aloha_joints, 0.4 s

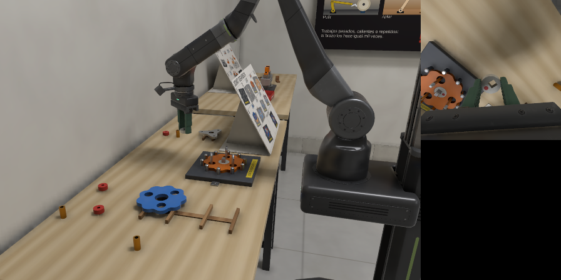R joints -2 40 83 0 56 -48, 578 -52 110, 1 0 -100, 76 -65 1, 35. Torso joints 485. Base. Camera 184 1013 494, 26 -90 -35, -96 -27 0
[-0.026, 0.706, 1.450, -0.003, 0.977, -0.835, 0.31, 0.485, 0.000, 0.000, 0.000]

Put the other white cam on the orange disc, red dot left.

[-0.105, 0.566, 1.703, 0.006, 0.864, -0.058, 0.21, 0.485, 0.000, 0.000, 0.000]
